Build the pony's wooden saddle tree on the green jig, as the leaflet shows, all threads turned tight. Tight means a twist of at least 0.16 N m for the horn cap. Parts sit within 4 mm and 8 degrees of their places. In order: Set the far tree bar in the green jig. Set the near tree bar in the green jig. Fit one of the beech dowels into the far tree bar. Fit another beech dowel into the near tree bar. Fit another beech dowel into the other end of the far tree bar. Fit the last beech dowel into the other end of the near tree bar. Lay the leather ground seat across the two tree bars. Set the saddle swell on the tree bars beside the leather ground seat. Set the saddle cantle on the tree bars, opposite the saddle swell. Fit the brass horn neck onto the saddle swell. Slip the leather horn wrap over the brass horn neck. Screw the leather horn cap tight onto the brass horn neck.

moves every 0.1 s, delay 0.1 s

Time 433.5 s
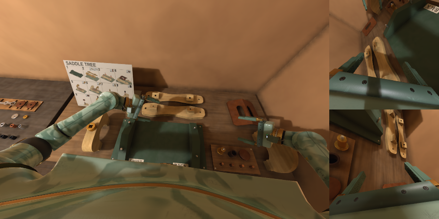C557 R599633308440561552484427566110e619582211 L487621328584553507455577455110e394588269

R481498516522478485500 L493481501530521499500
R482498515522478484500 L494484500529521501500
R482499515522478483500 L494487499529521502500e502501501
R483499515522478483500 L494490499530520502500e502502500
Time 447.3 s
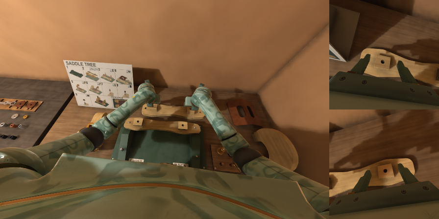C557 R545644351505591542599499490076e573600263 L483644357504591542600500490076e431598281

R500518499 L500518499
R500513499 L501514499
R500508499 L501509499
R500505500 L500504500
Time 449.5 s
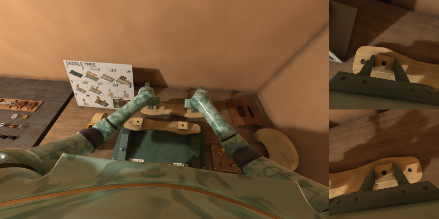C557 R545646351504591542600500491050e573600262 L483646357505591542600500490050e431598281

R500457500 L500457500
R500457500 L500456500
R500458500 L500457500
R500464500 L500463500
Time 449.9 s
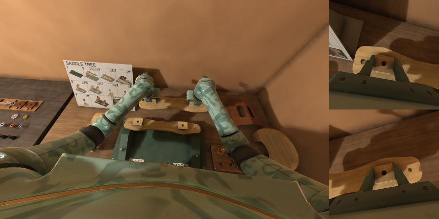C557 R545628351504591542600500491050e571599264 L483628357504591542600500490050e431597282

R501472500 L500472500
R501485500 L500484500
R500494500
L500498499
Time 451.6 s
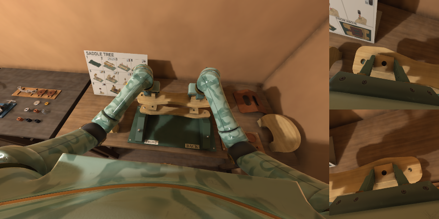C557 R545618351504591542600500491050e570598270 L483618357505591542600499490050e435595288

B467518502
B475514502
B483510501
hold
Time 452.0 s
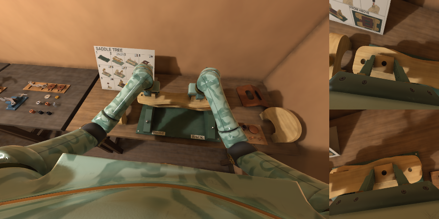C556 R545618351504591542600500491050e570598269 L483618357505591542600499490050e435595287

hold
R502501501
hold
hold
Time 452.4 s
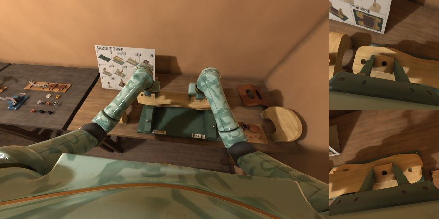C557 R545619351504591541600500491050e568598267 L483619357504591542600500490050e433595285

hold
R503494486504500499500 L503494487504500499500
R507492473509501499500 L507491473509501499500
R511495456514501498500 L510494457514501498500
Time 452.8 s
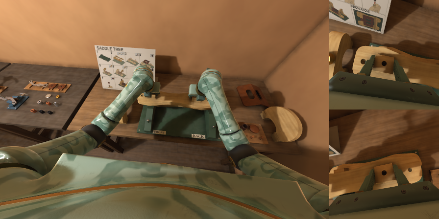C557 R546617347504589545600500491050e569599265 L484617353505589546600500490050e433596283

R513501446518501497500 L513501447517501497500
R514510442519502497500e544510425 L513510445518502497500
R513517446517501497500e544500426 L512517448517502497500
R509522459513501498500 L509522461513502498500
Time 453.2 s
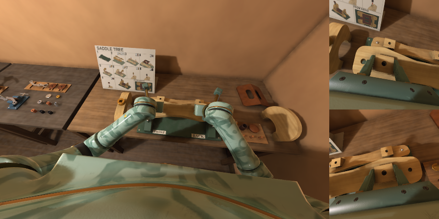C557 R551619327507575566599500489050e583606241 L488619334507575566599500490050e425603269

R506523474509500498500 L506523475508502498500
R503519488 L503519488
R501513496 L501513496501501499500
R500507499 L500507499
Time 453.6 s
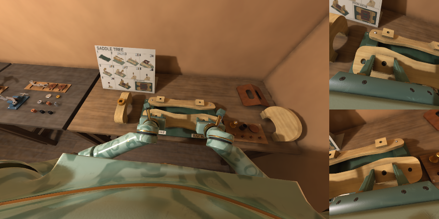C557 R553627317509567573599499489050e594603223 L491627324509567574599499489050e419605259

R500504499
hold
L500499500
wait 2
R500500500 L500499500
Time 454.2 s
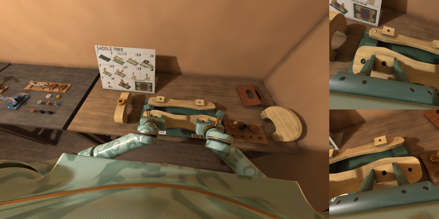C557 R553629317509567573599499489050e595603223 L491629324509567574599499489050e418605259

R501502501499500500500 L501501500499501500500
R501504501 L502503501
R502505501499500500500 L502504501499501500500
R501505500499500500500 L501505500
R500505500 L500505499
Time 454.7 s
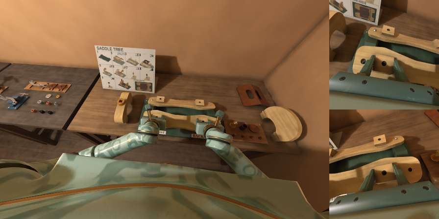C557 R553630317509568572599500488050e595603223 L491630325509568573599500488050e419605260

R500505500 L500505499
R500506500 L500505500
R500506499 L500505500
R500506499 L500505500
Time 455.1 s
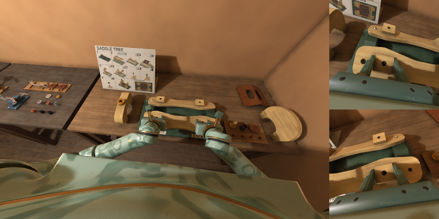C557 R553633317509569572599500489050e595602223 L491633325509568573599500489050e419605260

R500505500 L500505500
R500505500 L500505500
R500506500 L500505500
R500506500 L500505500
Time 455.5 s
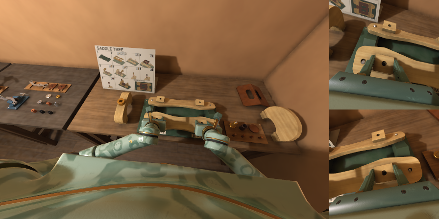C557 R553635317509569572599500488050e595602223 L491635325509568572599499488050e418604260

R500505500 L500505500
R500503500 L500503500
hold
hold
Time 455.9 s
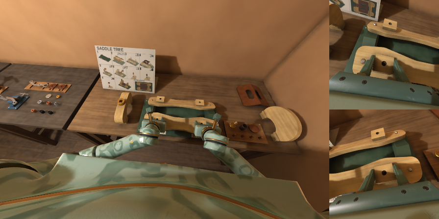C556 R553637318509569572599500488050e595602223 L491637325509568573599500488050e418604260

R500501500 L500500500
R500500500500500500516 L500500500500500500516
L500499500
hold
R500499500
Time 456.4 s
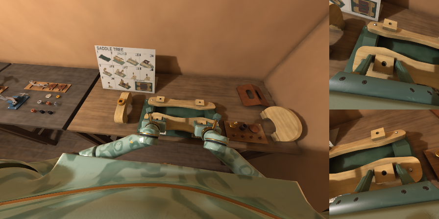C557 R553637317509569572599500488066e595602223 L491637325509568573599500488066e418604260

hold
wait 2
R501490500 L499491500
R506481499499501500500 L496482501
R520478496498505501500 L486475505499498500500
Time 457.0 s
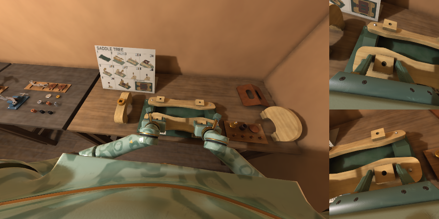C557 R553636317509569572599500488066e595602223 L491636325509568573599500488066e418604260

R536481493496510501500 L474472510499496500500
R551486490494515501500e510494487 L462470514498495500500
R561492488493518501500e512492485 L454469516498494501500
R564500486493519502500e515490485 L450470518497493501500
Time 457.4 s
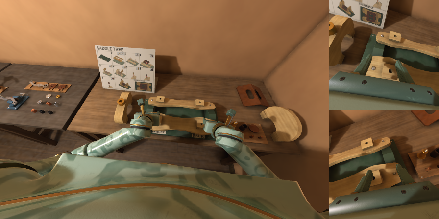C557 R567628315517573567597500476066e599600220 L481624329506570572600499493066e413603260

R565506486493519502470e517488486 L449472519497492500500
R564516487494519502500e515488487 L449473519497492500500
R559523488494517502500e512489489 L448474518498492501500
R542528491496512502500 L447475518498492501500
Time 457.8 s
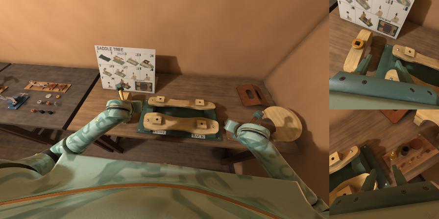C557 R593630309530579553587500451035e606595214 L460613336499573569600499503066e403597262

R524528494498508501500 L447475519497492500500
R510522497499504500500 L447476519497493500500
R502514499 L447477519497493500500
R500507500 L447478519497492500500e478477504
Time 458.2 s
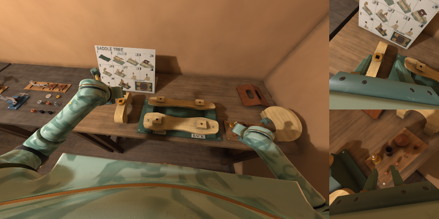C557 R605641306535582546580500441036e608593212 L438602344491575565599500514066e392588264

L448479518497492499500e482479503
L456484515498493500500e486483502
L466491511498495500500e490488501
L481496506
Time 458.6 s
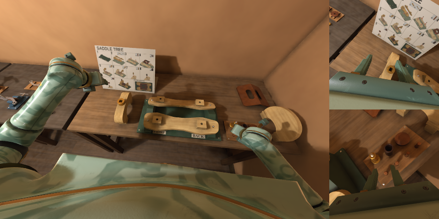C557 R606643307535582546580499440036e607594212 L417594352485578561597499524066e384579266

L494498502500499500500
hold
hold
L500500500
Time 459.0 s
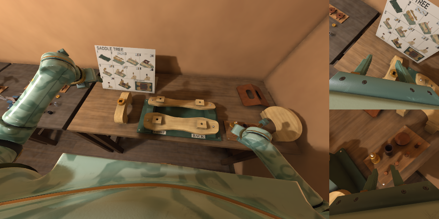C557 R606643306535582546580499440036e607594212 L412593353484579560597500526066e382577266

hold
R500504499
R500512499
R500518499
R499518500500500501500
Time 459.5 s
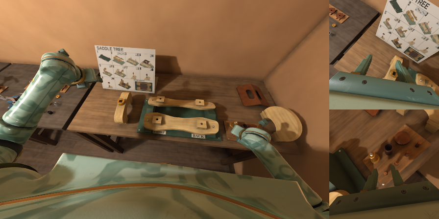C557 R606645306535582546580499440036e607594212 L412593353484579560597500526066e382577266

R500515500
R500512500
R500508499
R500504500
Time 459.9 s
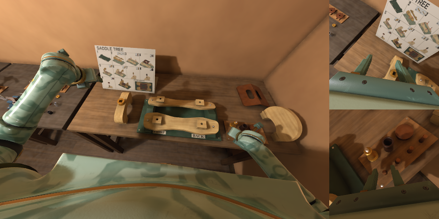C557 R606652306534582546580500440036e606595212 L412593353484579560597500526066e382577266

R500502500
hold
hold
R500500499500500500464
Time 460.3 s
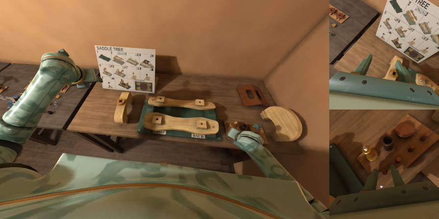C557 R606653306534582546580500440036e606595213 L412593353484579560597500526066e382577266

hold
hold
R500499500
hold
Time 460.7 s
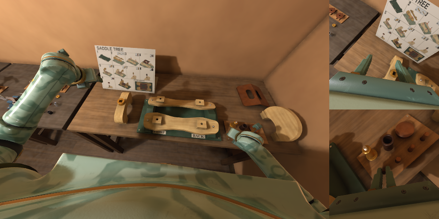C557 R606653306534582546580500440011e606595212 L412593353484579560597500526066e382577266

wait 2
R500490500
R499479501
R494468503500498500500e501499501
R486461507500496500500
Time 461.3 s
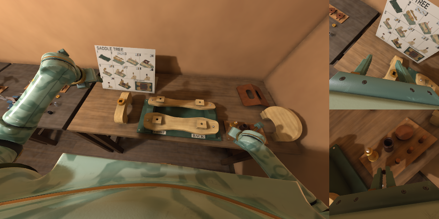C557 R605649306534582546580500441011e607594212 L412593353484579560597500526066e382577266

R472459514500493500500
R460461520500489500500
R451465524500487500500
R448469526500486500500e477516537
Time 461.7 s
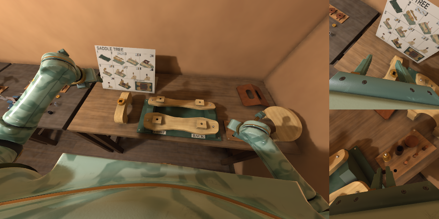C557 R595633312529582549586500449011e605596218 L412593353484579560597500526066e382577266

R445474527500485500500e472515539
R444478527500485500500e471512540
R444480528500485500500e471508541
R443482528500484501500e471505541
